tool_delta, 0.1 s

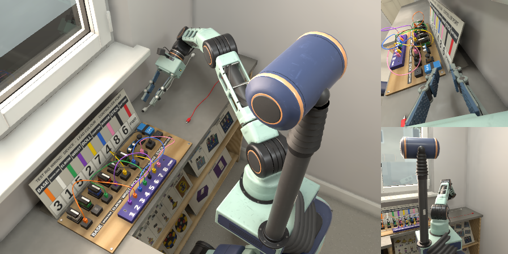R -154 1095 1137, -52 52 -68, -80 -1 60, 29. Base. Camera 1187, 0 74 67, 100 0 0

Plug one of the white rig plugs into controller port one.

R462520504500510501500 B500500500
